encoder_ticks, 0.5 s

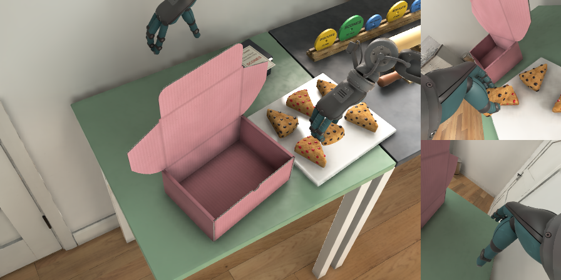R joints 18 15 -15 103 9 -81 18, 585 -209 248, 0 0 -100, 100 0 0, 96, tips 15 -12 123, 21 106 124, 4 106 125, -13 107 122. L joints -4 38 -49 125 -12 -75 63, 347 129 123, 0 1 -100, -100 -4 0, 43, tips 15 -15 125, 21 -69 126, 4 -77 125, -13 -80 122. Torso joints 549. Base. Camera 958 635 1009, -30 -54 -79, -87 49 -1
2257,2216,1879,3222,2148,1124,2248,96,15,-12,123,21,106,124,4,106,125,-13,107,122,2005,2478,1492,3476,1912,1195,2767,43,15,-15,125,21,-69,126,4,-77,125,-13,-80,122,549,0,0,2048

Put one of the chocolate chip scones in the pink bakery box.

2257,2216,1880,3221,2149,1124,2248,96,15,-12,123,21,106,124,4,106,125,-13,107,122,2220,2439,1512,3315,2168,1291,2525,27,15,-23,124,21,-64,124,4,-75,125,-13,-79,121,549,0,0,2048
